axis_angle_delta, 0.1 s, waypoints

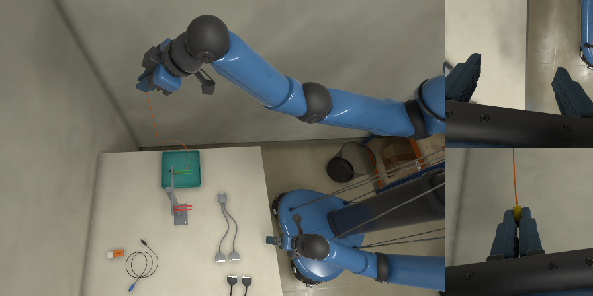R 805 -411 627, 58 -31 -75, 36 93 -10, 9. L 458 0 77, 18 -18 -97, -90 36 -23, 94. Camera 760 -9 1117, -16 -38 -91, -96 26 6

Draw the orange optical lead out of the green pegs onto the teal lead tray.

right position: -0.1 0.0 0.0; gripper: 0.0
left position: -0.1 0.0 0.0; rotation: 0.47 0.88 0.01 0.6
